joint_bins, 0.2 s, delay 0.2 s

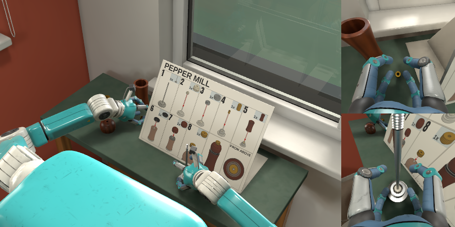R joints 47 27 -59 110 -152 50 -14, 453 58 62, 48 70 -53, 38 -71 -59, 65, tips 0 -40 123, 40 0 123, 0 39 123, -39 0 123. L joints 29 52 -26 95 -139 43 -25, 617 346 49, 80 -21 -56, 20 -79 58, 34, tips 0 24 123, 24 0 123, 0 -24 123, -24 0 123. Torso joints 438. Camera -353 -406 1121, 63 41 -66, 54 -84 0

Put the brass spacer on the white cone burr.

126 147 138 156 137 145 135 133 128 128 128 128 128 128 128 128 128 128 128 128 128 128 128 127 128 127 128 69 128 128 128 128 128 128 128 128 128 128 128 128 128
